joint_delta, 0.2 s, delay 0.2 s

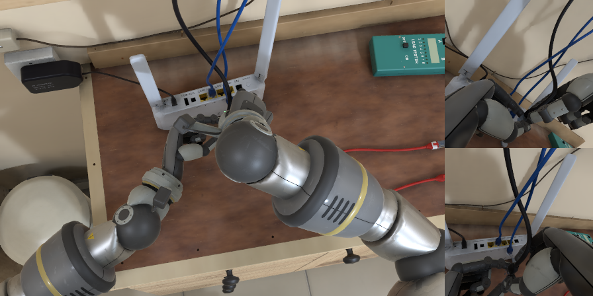R joints 76 42 -48 116 41 -102 92, 640 -166 138, 9 30 -95, 80 -58 -11, 15, tips 13 20 104, 13 59 105, 5 36 62, -8 34 56, -18 33 50. L joints 62 17 -66 101 -16 -32 147, 641 -158 115, 21 -97 -8, -98 -21 1, 0, tips 13 -31 104, 13 -49 105, 6 -38 53, -9 -36 47, -18 -35 42. Torso joints 194. Camera 366 -114 916, 29 -5 -96, -17 -99 0

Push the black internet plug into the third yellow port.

R588455394462487373639500t500501500i500500500m500500500l500500500 L500500500501500499500500t504473486i506526486m500500500r500500500l500500500
